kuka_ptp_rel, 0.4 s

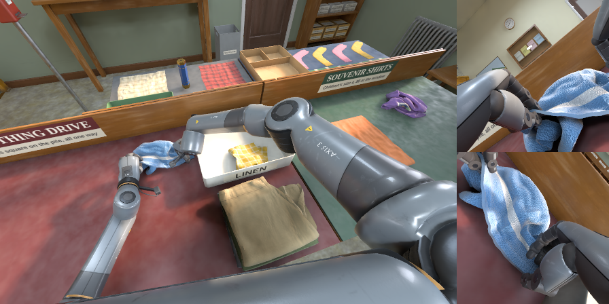R joints 79 11 -105 49 -112 28 -134, 609 116 19, 4 -4 -100, 85 52 2, 25, tips 17 26 123, 25 67 125, 6 68 125, -14 65 121. L joints -10 23 -12 87 -92 -18 116, 584 293 63, 68 12 -72, -71 -11 -69, 0, tips 15 -39 124, 24 -51 125, 6 -52 126, -13 -48 121. Torso joints 728. Base. Head -8 53. Camera 123 -10 675, 60 -9 -80, -14 -99 0

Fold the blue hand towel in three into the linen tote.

R: PTP_REL {A1 0.43, A2 0.58, A3 -0.41, A4 1.61, A5 -1.27, A6 0.20, A7 2.00}
R: GRIP(3.1)
R: SET_thumb({thumb_x 0.2, thumb_y 10.8, thumb_z -2.9})
R: SET_index({index_x -1.2, index_y -6.9, index_z -1.5})
R: SET_middle({middle_x 0.0, middle_y -4.2, middle_z -0.7})
R: SET_ring({ring_x 0.1, ring_y -2.4, ring_z 0.0})
